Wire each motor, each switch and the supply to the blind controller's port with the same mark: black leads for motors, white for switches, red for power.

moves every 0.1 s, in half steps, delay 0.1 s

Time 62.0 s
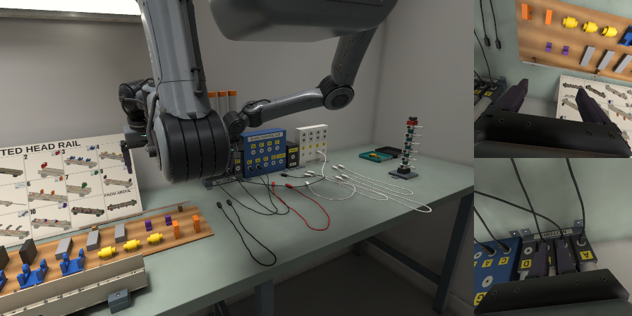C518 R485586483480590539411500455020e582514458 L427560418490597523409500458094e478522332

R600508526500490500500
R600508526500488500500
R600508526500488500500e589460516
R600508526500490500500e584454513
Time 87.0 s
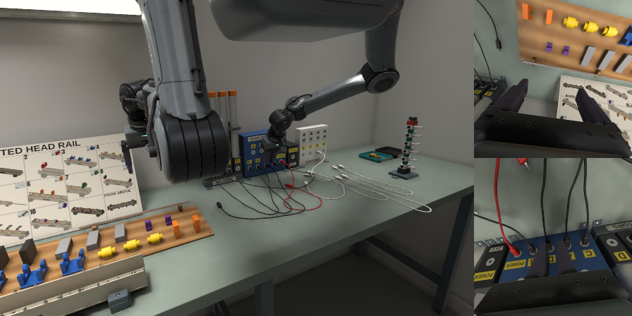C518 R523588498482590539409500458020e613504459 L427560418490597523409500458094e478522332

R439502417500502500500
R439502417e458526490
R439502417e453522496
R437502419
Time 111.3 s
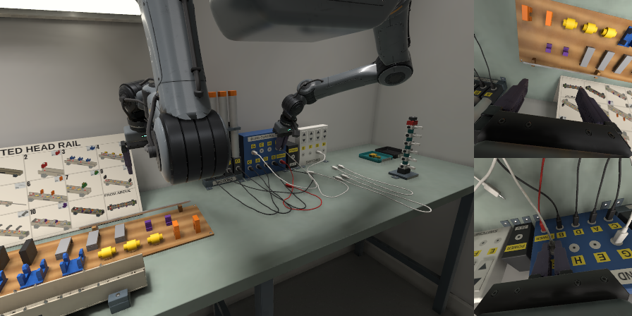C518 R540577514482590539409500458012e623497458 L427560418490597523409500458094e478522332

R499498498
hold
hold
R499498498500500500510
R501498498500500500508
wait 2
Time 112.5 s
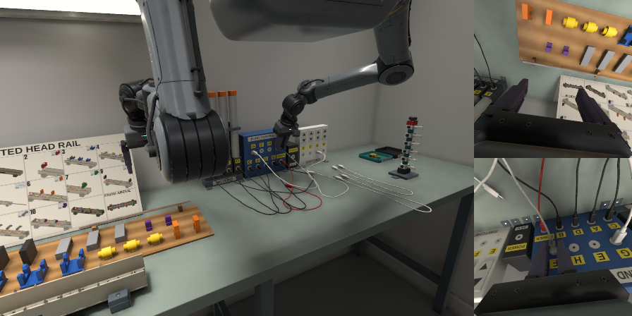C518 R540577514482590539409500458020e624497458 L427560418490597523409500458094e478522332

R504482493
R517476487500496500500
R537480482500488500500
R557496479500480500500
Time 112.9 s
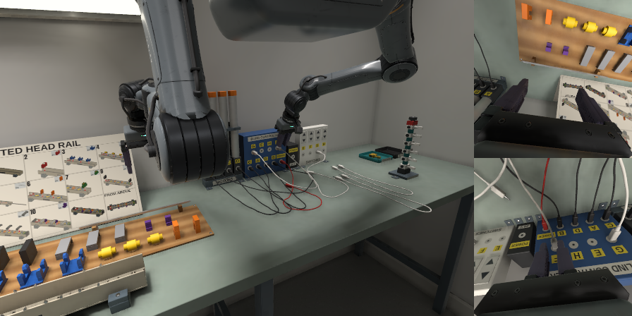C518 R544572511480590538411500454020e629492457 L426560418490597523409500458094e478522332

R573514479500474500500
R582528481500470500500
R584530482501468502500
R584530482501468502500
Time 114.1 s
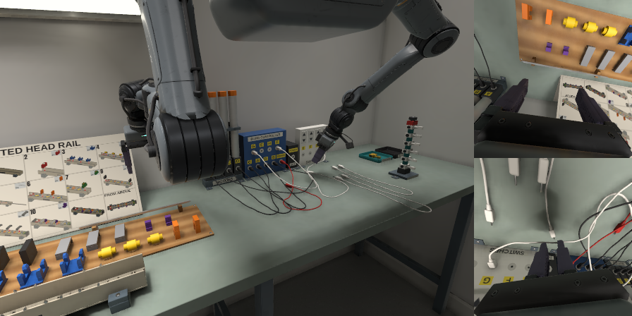C518 R578592504464590525442500419020e645477450 L426560418490597523409500458094e478522332

hold
hold
R489496507500498500500
R477494516500496500500
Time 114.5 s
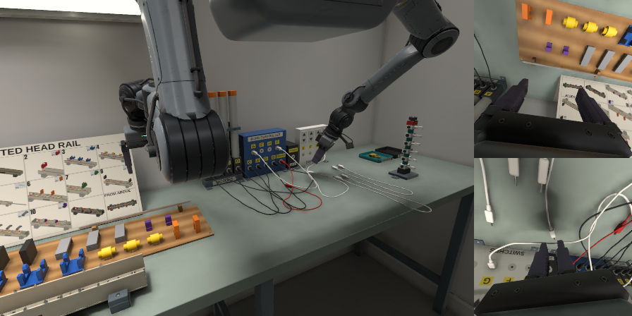C518 R578591504464590525442500418020e645477451 L427560418490597523409500458094e478522332

R465496526500494500500
R463502526500492500500e476522519
R482524511
R509546496
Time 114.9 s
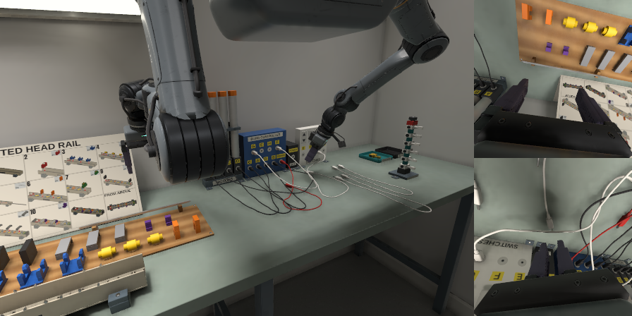C518 R571593509463590524446500416020e640482453 L426560418490597523409500458094e478522332

R519556485
R516550490
R511540495
R505530495
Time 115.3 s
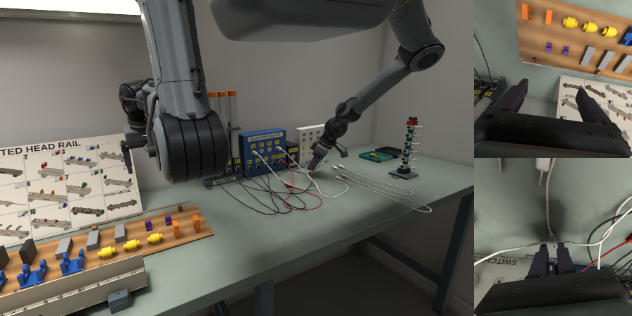C518 R575604507463590524446500416020e638488451 L427560418490597523409500458094e478522332

R503516497
hold
hold
hold
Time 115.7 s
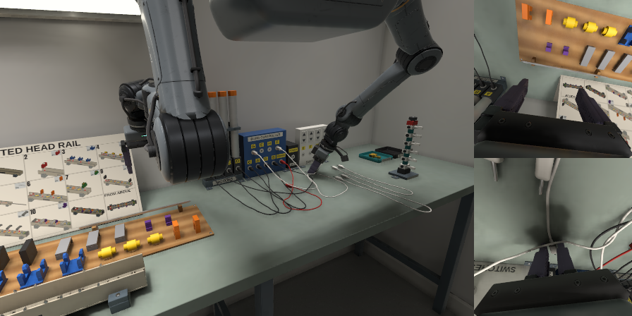C518 R575606506463590524446500416020e637489451 L427560418490597523409500458094e478522332

hold
R500500500500500500480
hold
hold
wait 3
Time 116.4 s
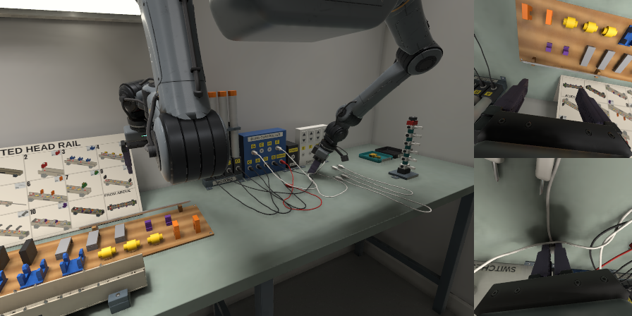C518 R575606506463590524446500416012e637489451 L427560418490597523409500458094e478522332

R498496501
R493484506
R493472514500504500500
R505466528500516500500
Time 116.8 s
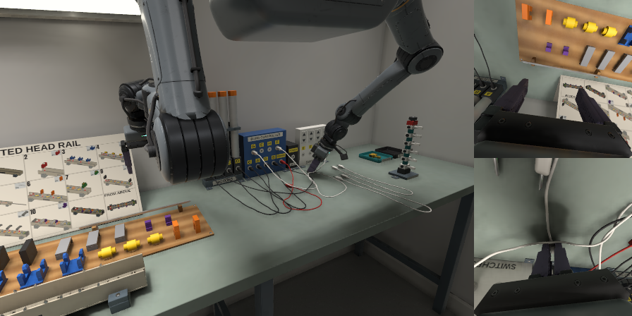C518 R574602508464590524445500417012e638487452 L427560418490597523409500458094e478522332

R518466539500528500500
R526470543500532500500
R530476542500534500500
R532480541500536500500
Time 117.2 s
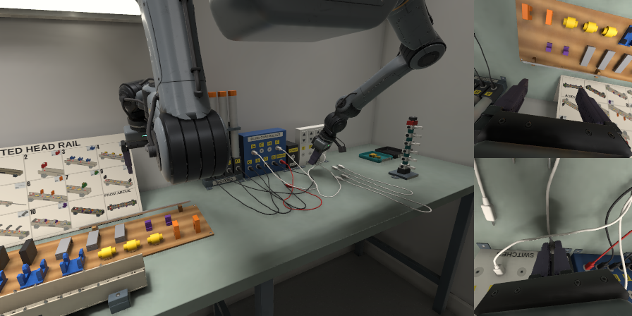C518 R580596517470590532427500432012e640484452 L427560418490597523409500458094e478522332

R532480543500536500500
R533480545500534500500
R528484544500530500500
R515494540500522500500
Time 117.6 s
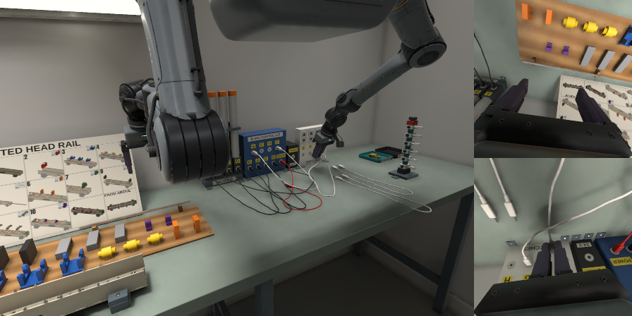C518 R587592526479590538412500453012e640484453 L427560418490597523409500458094e478522332

R502504531500512500500
hold
R499500504
hold
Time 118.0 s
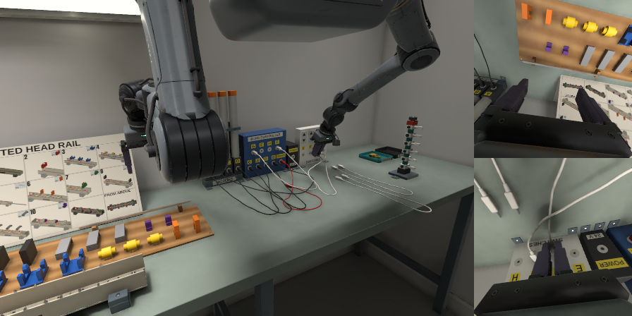C518 R587592530481590539409500458012e637486454 L427560418490597523409500458094e478522332

hold
R497500505
R495498512
R492498517
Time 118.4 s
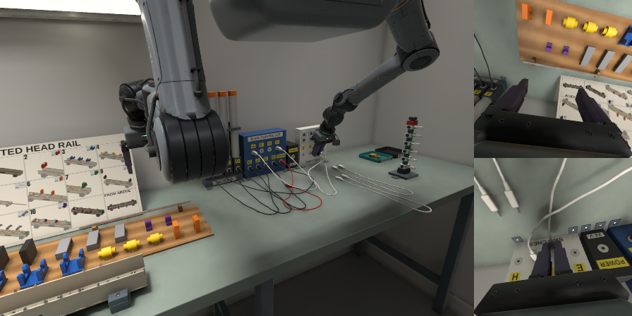C518 R586592532481590539409500457012e637486454 L427560418490597523409500458094e478522332

R490498517
R489496521502502501500
R489494528504502501500
R486494533506500500500
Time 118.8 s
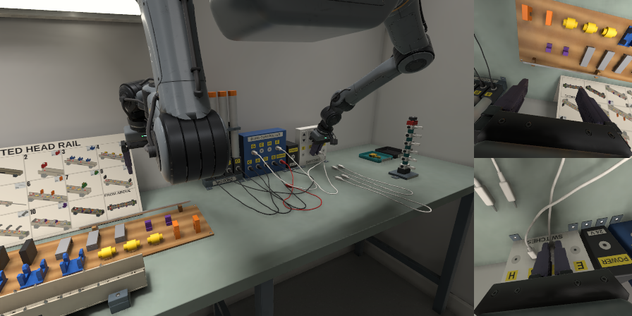C518 R585592534482590539409500458012e634488455 L427560417490597523409500458094e478522332

R484492535507500502500
R486492535
hold
hold
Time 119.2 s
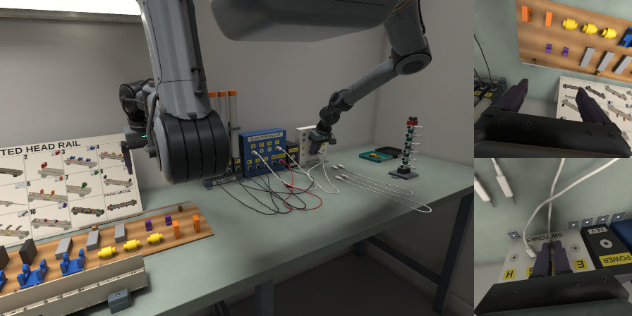C518 R585592535482590539409500458012e633489456 L427560417490597522409500458094e478522332

hold
R491494521
R495496514505500503500
R500496506502500501500
R502498499500500500500
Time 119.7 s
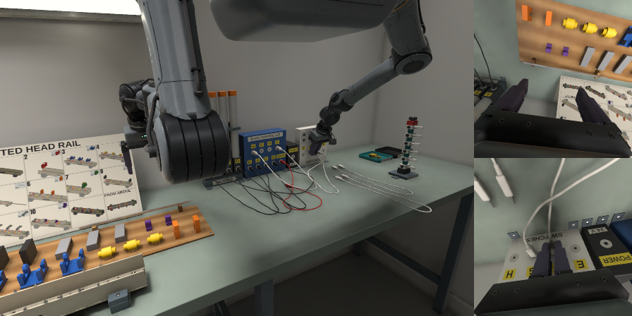C518 R585592535482590539409500458012e634488456 L427560418490597523409500458094e478522332

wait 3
R502498499500500500510
R501498498500500500508
hold
hold
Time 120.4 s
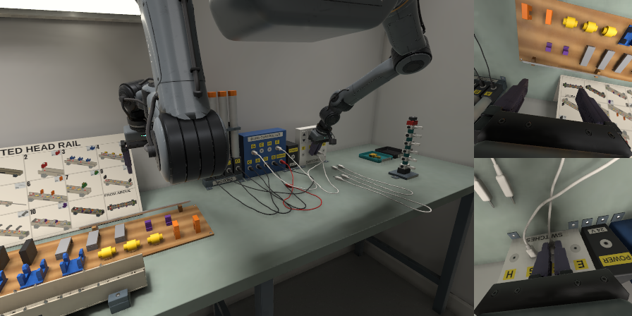C518 R585592535482590539409500458012e634488456 L426560418490597523409500458094e478522332

hold
R500502500
R501494498
R504480491e516478500
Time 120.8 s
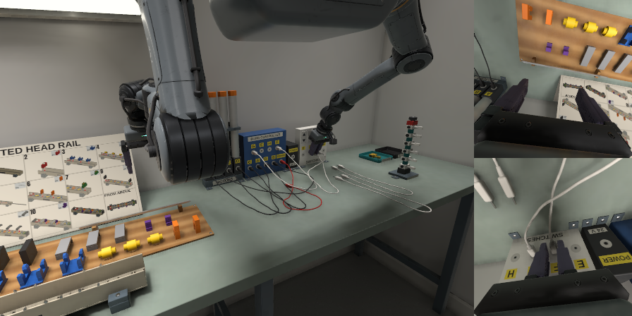C518 R585592535482590539409500458020e635488455 L427560418490597523409500458094e478522332

R499468473500498500500e528466495
R485464452500494500500e534462489
R469470430500490500500
R454478413500488500500
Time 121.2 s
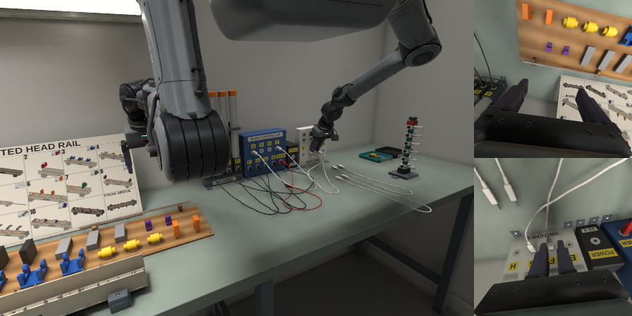C518 R583585527481590539411500455020e641480453 L427560418490597523409500458094e478522332

R448484406500486500500
R446488405500486500500
R446488405500484500500
R446486405501484502500
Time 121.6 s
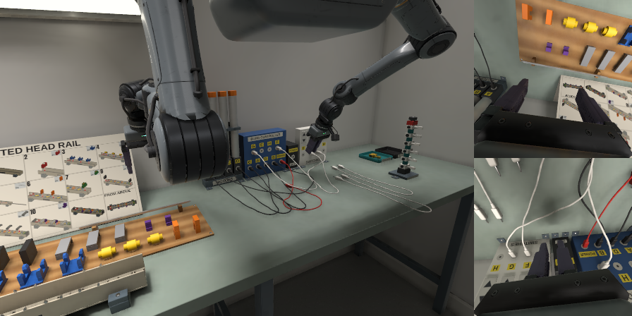C518 R572582506477590537416500446020e645477450 L427560418490597523409500458094e478522332

R446486405500484500500
R448486404500484500500
R446488405498486501500
R446490405498486501500
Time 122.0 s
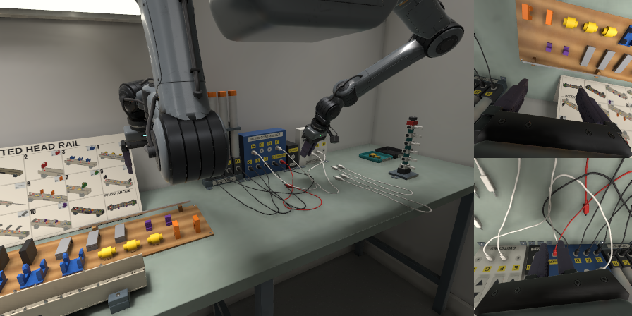C518 R560578485472590534423500436020e646478447 L427560418490597523409500458094e478522332

R448510421500486500500
R456540450500490500500
R467554476500494500500
R480546495
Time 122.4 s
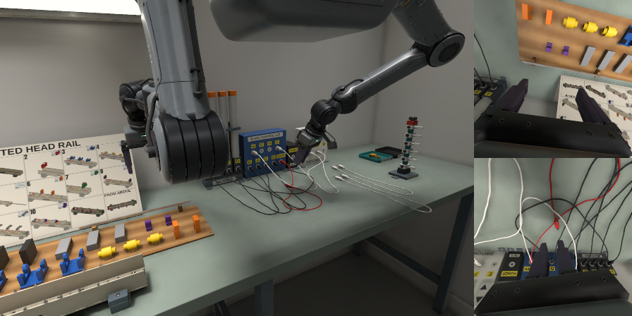C518 R549583470470590531429500430020e642489442 L427560418490597523409500458094e478522332

R493528504
R499510504
hold
R500500500
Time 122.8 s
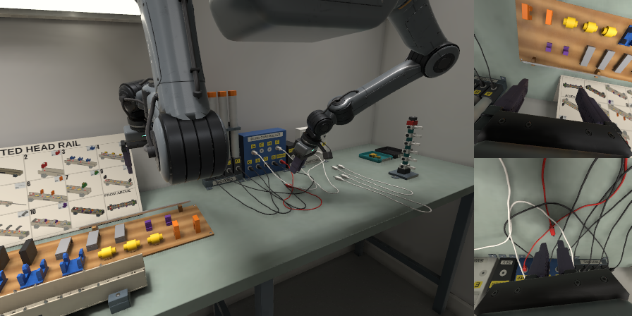C518 R547588470470590531429500429020e640492441 L427560418490597523409500458094e478522332

hold
R495500505
R485500514e488506511
R476508525
R469520531
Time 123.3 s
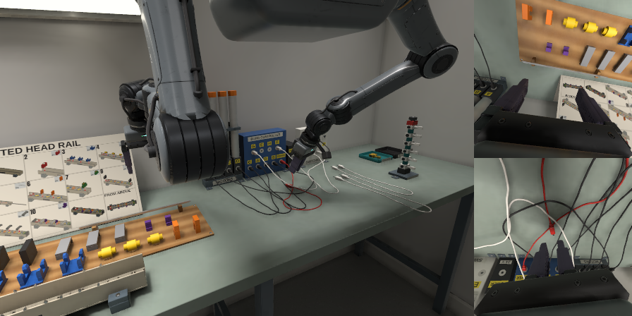C518 R545588472470590531429500429020e638494443 L427560418490597523409500458094e478522332

R474536526
R488552511
R500560500
R503562497
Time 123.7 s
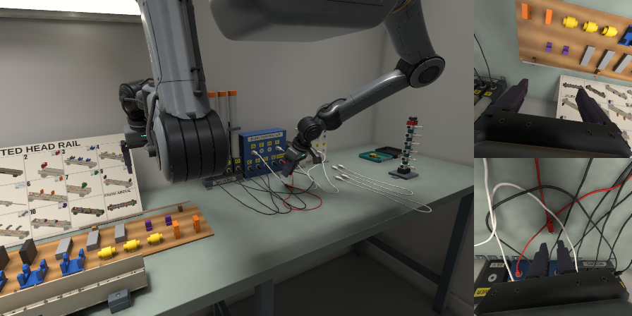C518 R541598477470590531429500429020e632501442 L427560418490597523409500458094e478522332

R508548492
R514520484
R518504483
hold
